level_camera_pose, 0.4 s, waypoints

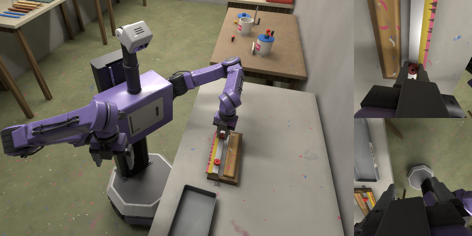R -190 644 447, 0 100 0, -100 0 9, 94. L 216 819 720, 0 100 0, -92 0 39, 25. Base. Camera 871, 1 70 71, 100 -1 0
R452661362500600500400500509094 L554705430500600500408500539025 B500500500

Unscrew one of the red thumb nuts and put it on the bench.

L554704430500600500400500493000
